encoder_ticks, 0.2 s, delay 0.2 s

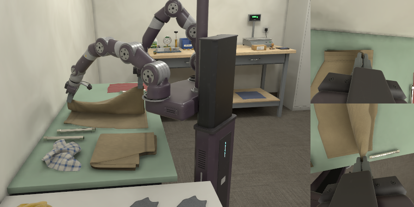R joints -30 11 20 116 -11 27 -6, 368 -32 335, 14 -1 -99, 71 -69 11, 7. L joints 4 57 14 58 -1 21 33, 700 237 259, 50 4 -87, 53 -80 27, 7. Torso joints 717. Base. Camera -708 1112 759, 61 -72 -32, -77 -64 -2
1703,2170,2271,3373,1925,2353,1974,7,2096,2698,2202,2706,2041,2290,2429,7,717,0,0,2048

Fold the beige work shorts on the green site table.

1625,2203,2317,3369,1851,2309,2091,8,2130,2659,2260,2754,2218,2214,2264,7,717,0,0,2048
